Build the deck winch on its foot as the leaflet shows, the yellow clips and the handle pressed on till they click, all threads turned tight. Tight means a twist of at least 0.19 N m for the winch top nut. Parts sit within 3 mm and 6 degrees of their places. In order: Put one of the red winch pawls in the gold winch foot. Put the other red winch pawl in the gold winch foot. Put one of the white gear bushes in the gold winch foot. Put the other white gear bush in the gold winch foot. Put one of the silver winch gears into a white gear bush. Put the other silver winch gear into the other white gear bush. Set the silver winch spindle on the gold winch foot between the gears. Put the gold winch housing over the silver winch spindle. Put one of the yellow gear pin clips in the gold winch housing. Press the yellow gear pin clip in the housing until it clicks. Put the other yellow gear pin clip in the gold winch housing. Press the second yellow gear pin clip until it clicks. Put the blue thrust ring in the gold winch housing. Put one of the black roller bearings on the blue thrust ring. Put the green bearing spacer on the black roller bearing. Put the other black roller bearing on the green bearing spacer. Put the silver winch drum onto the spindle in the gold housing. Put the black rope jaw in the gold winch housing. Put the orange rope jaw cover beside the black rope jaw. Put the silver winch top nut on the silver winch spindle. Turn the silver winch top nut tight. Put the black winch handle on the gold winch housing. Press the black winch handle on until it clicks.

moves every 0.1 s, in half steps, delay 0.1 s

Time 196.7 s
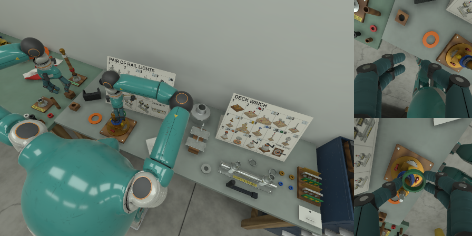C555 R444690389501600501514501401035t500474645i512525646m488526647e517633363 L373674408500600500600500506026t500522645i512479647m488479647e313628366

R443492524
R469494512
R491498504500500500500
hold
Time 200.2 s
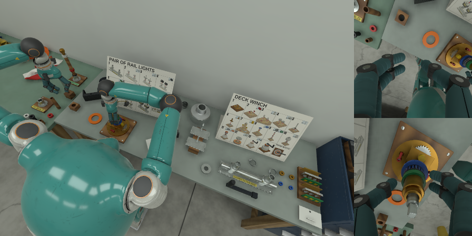C555 R435707394496600503514503401054t500464645i512535646m488535647e508643367 L373674408500600501600500506026t500522645i512479647m488479647e313628366

R504476501
R514454501
R538444501
R565446502498504500500
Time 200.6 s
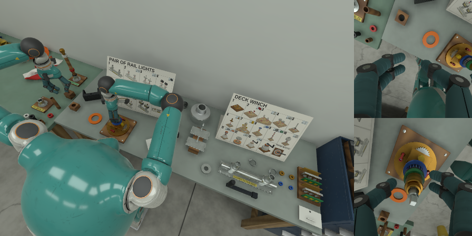C555 R437701394496600503514504401055t500463645i512535646m488535647e509640367 L373674408500600501600500506026t500522645i512479647m488479647e313628366

R587464503498520500500
R597482502498538500500
R602496501498552500500
R602502501498558498500
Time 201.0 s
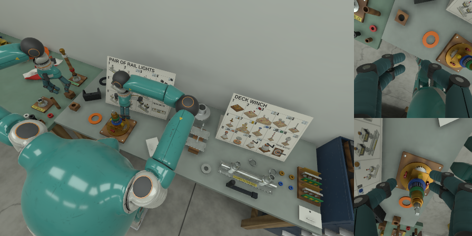C555 R455694394496600503495503400055t500463645i512535646m488535647e523636361 L373674408500600500600500506026t500522645i512479647m488479647e313628366

R602504499498562498500e568488456
R603502495496562499500
R602500491496562499500
R602502489498562500500
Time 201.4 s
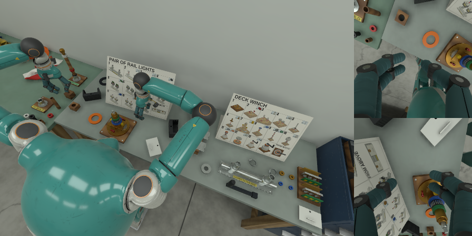C555 R477695394499600502451501413055t500463645i512535646m488535647e539634351 L373674408500600500600500506026t500522645i512479647m488479647e313628366

R602500491498562500500
R601500493496560499500
R597500494496558499500
R591498495498552500500
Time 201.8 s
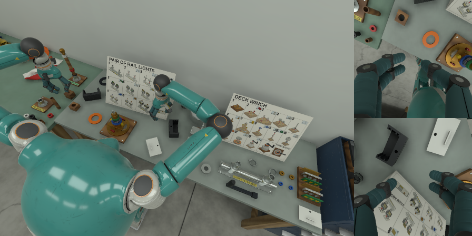C555 R499695392500600501418500443055t500463645i512535646m488535647e551634339 L373674408500600501600500506026t500522645i512479647m488479647e313628366

R576498496500532500500
R558500497
R531500500
R510498500
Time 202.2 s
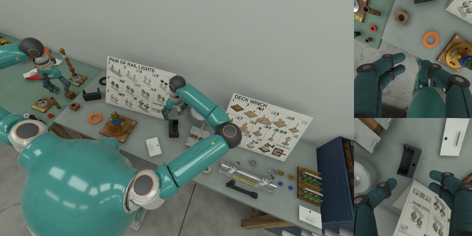C555 R514695391499600501408500461055t500463645i512535646m488535647e558634330 L373674408500600501600500506026t500522645i512479647m488479647e313628366

hold
hold
B501500500
B510500499
B524500499
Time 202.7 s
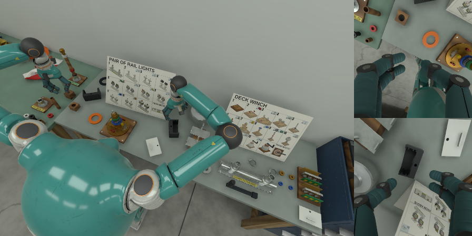C555 R514694391500600501408500460055t500463645i512535646m488535647e558634330 L373674408500600501600500506026t500522645i512479647m488479647e313628366

R502504509498500500500 B536501498
R504506511 B537501498
B526501498
hold
